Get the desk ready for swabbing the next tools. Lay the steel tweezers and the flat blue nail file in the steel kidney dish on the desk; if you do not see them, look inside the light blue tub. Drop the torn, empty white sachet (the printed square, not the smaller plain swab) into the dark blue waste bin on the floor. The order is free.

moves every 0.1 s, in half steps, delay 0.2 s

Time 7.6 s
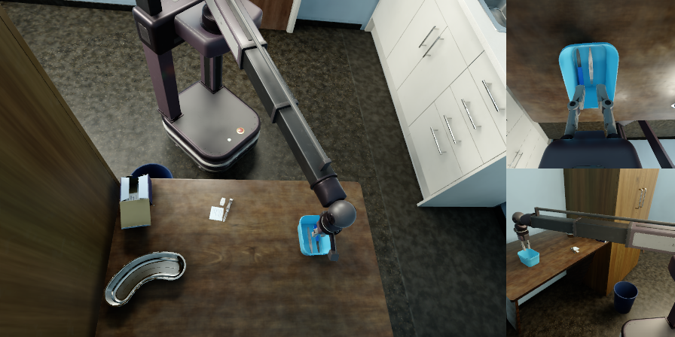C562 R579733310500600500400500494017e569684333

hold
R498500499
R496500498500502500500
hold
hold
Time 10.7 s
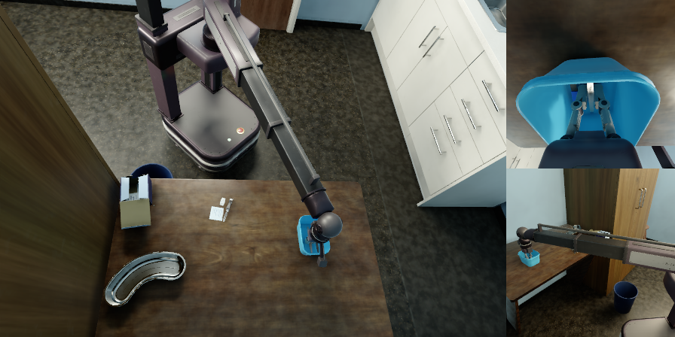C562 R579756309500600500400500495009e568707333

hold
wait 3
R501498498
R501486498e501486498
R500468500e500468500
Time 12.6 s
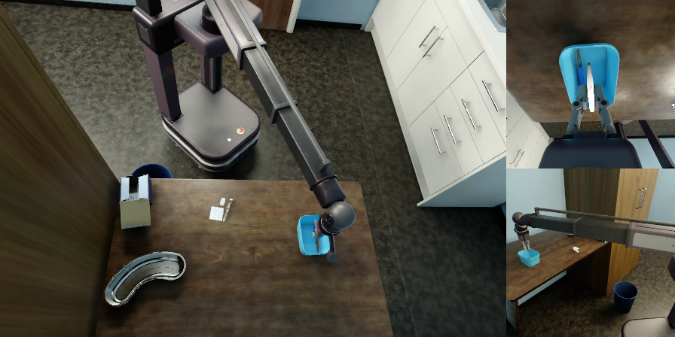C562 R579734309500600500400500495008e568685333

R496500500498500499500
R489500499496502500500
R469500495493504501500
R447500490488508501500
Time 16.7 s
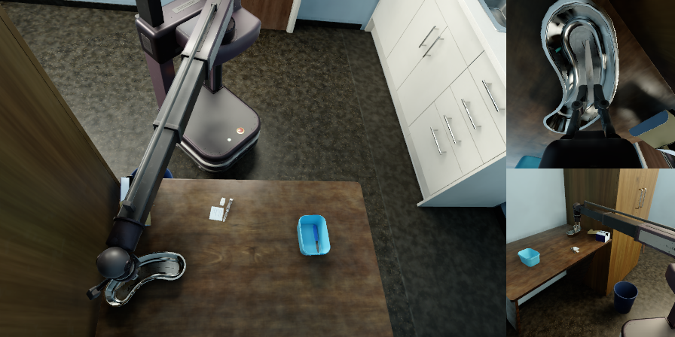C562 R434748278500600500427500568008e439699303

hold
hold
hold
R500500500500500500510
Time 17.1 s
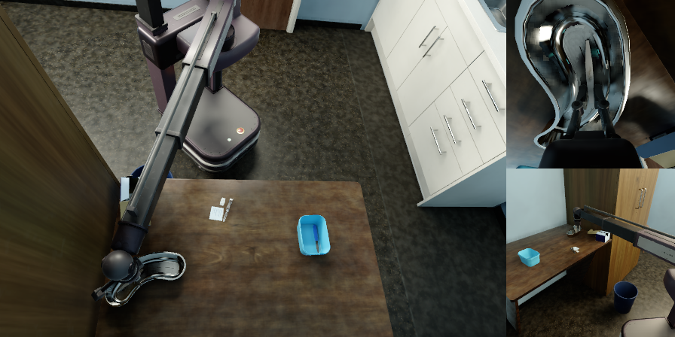C562 R434755278500600500427500568008e439707303

R500500500500500500509
hold
hold
hold
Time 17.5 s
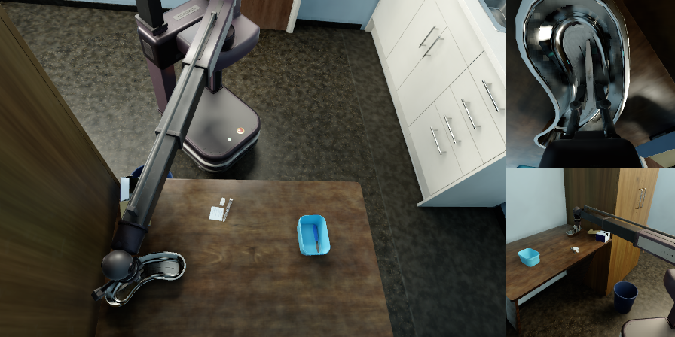C562 R434755278500600500427500568017e439706303

hold
R500494500
R500482500e500482500
R500466500e500468500
R500452500e500458500
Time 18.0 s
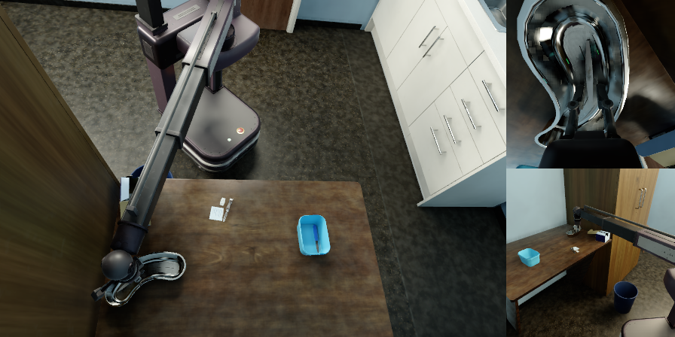C562 R434754278500600500427500568017e439706303

R500444500e500456500
R502442501e500456500
R502444501e500456500
R500446500e498456499
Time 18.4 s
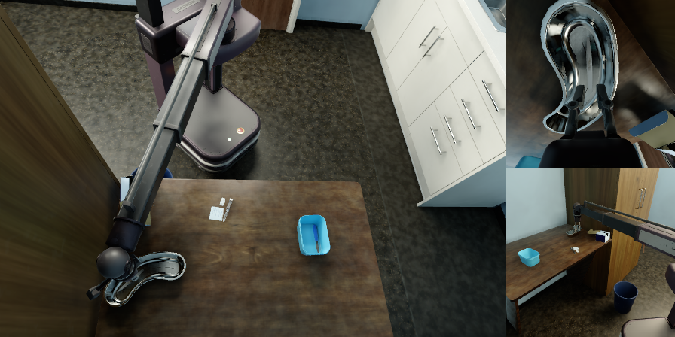C562 R434744278500600500427500568017e439695303

R500456500e498458499
R500474500e498474499
hold
hold
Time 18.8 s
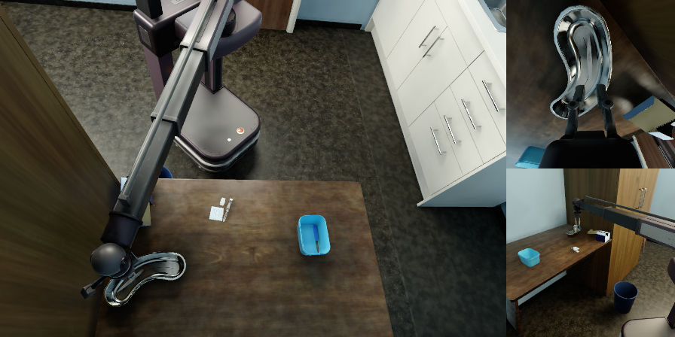C562 R434736278500600500427500568017e439688303

hold
R500500500
R500500500500500500503
R503500499497500501500
R508500502493498505500
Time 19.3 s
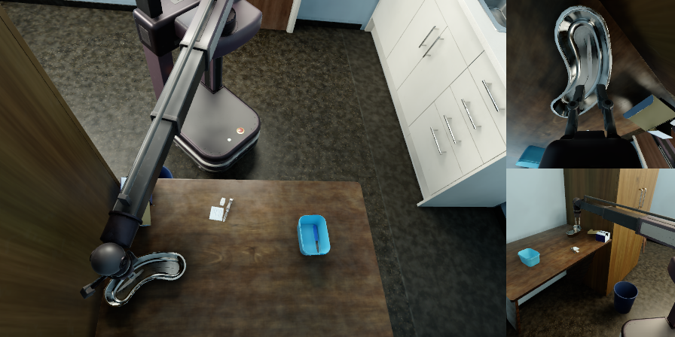C562 R434736278500600500427500568017e439687303

R525498509485494510500
R547496513478490516500
R575490521471484521500
R597484526465480527500
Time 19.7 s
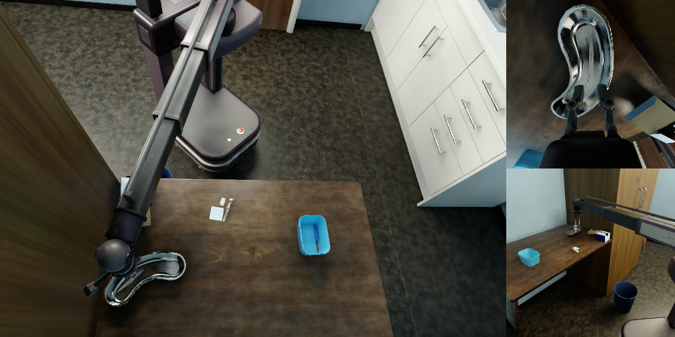C562 R436736279496600494425501567020e443687307

R609476530462476530500
R612466532460472533500
R612458532461468536500
R615450531463466537500
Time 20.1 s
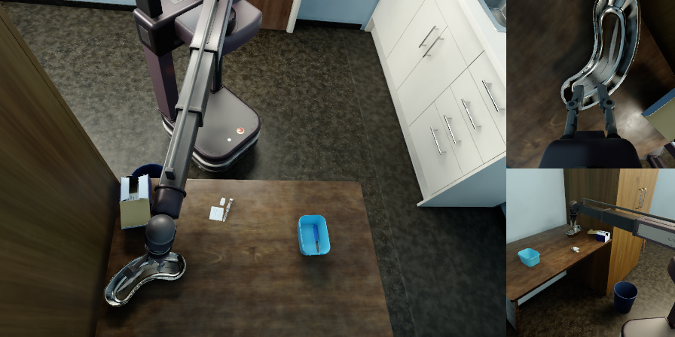C562 R456732284480593468416501555020e467687325

R613448530467466537500
R613450530470466536500
R612456527477468531500
R612466527483472525500
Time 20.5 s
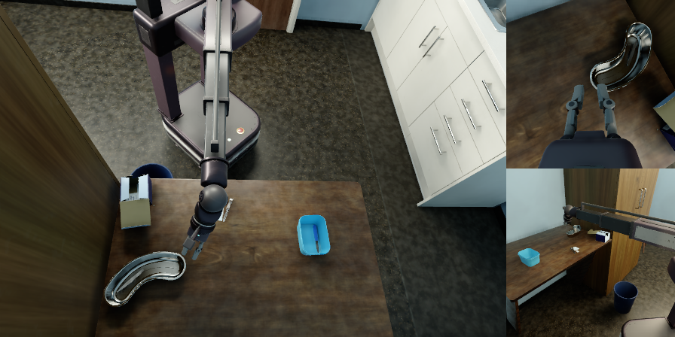C562 R481722291469572439407488534020e494687347

R610480526492476516500
R610492526498482508500
R609508525505486496500
R609522525514490487500
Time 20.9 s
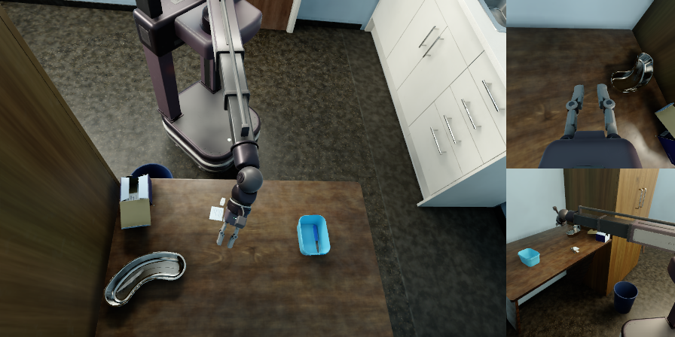C562 R505715297471557423405474516020e515687360

R610536524523496478500
R610546524531498476500
R610552522540500476500
R610552522546500477500
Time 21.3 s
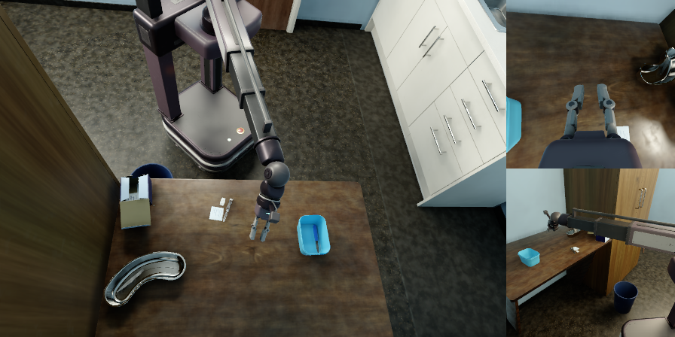C562 R530719303482566427402480507020e531687363

R610548522550500481500
R610542522553498485500
R609534521553496489500
R602524520550494495500
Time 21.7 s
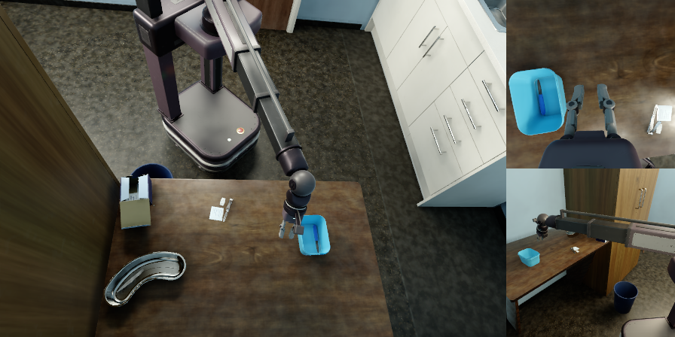C562 R554730308494587452400495503020e548687356

R586516516545494496500
R566508512537494499500
R540504505527496501500
R520500501518498500500
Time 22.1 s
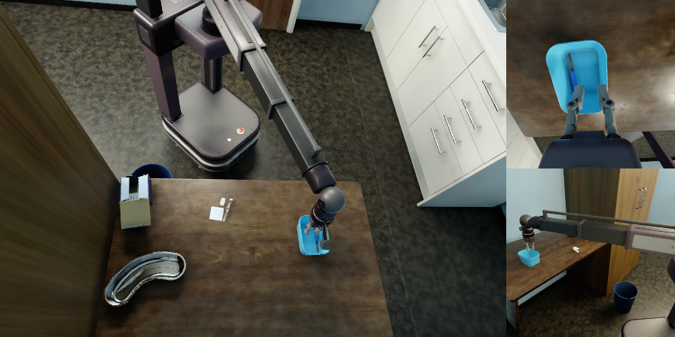C562 R576735312500599485400500498020e565687343

R504500500510500498500
hold
hold
hold
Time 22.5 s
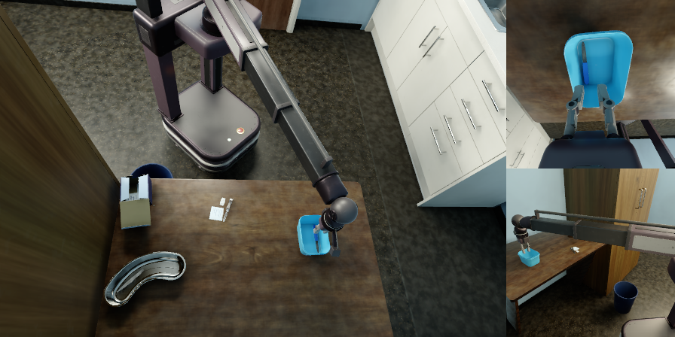C562 R582736313500600500400500496020e571687337

R497500501
R496500503500502500500
R496500503
R497500501
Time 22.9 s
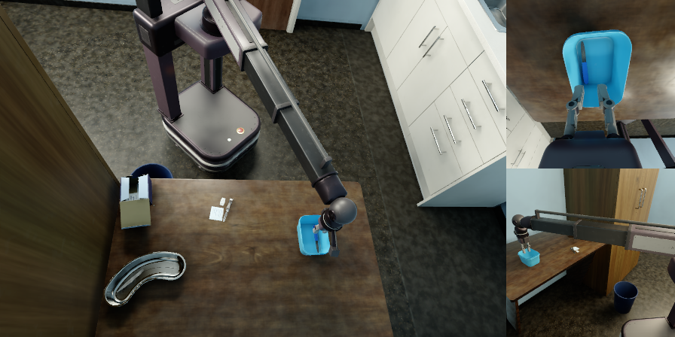C562 R581736313500600500400500496020e571687337

hold
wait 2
R500504500
R500518500e500518500
R500534500e500534500
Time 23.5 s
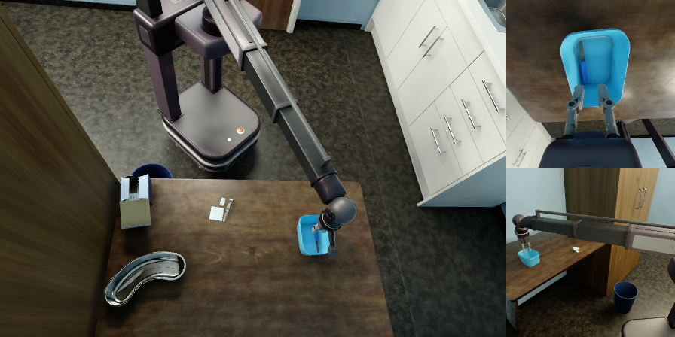C562 R581736314500600500400500497020e570687337

R500548500e500542500
R500556500e500544500
R500556500e500544500
R500556500e500544500
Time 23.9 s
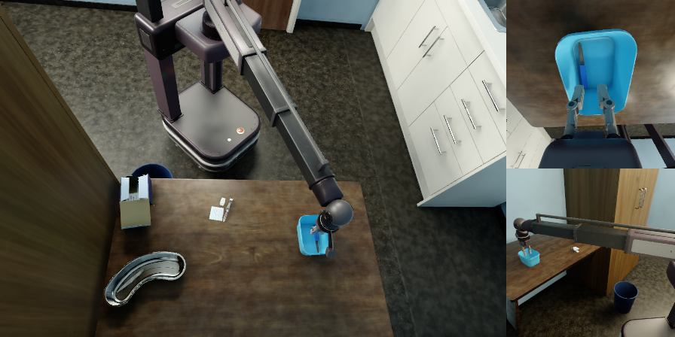C562 R581743314500600500400500497020e570696337

R500550500e500544500
R500538500e502538501
hold
hold
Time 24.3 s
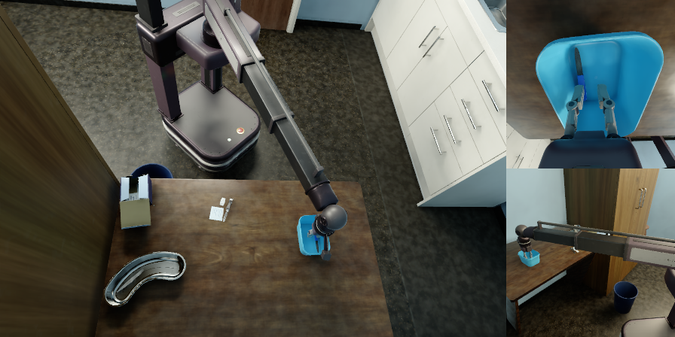C562 R581752314500600500400500497020e570703337

hold
R500500500
hold
hold
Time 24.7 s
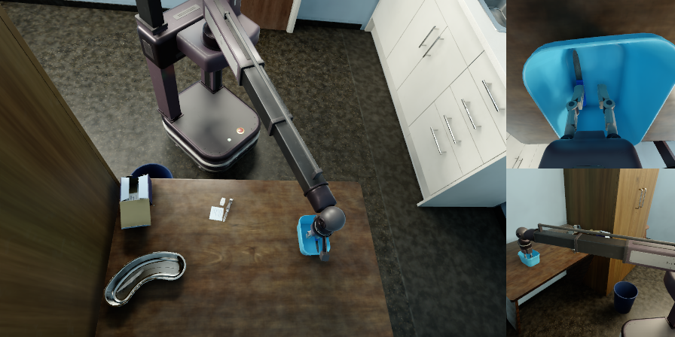C562 R581754314500600500400500497020e570706337

R500504500
R500508500
hold
R500504500
hold
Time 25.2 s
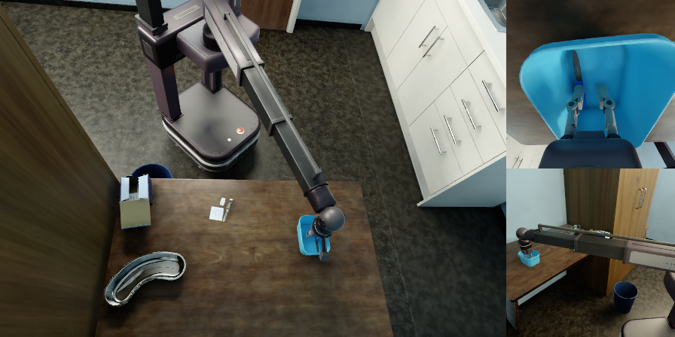C562 R581755314500600500400500497020e570706337

hold
R496502500
R491502500
R487502500
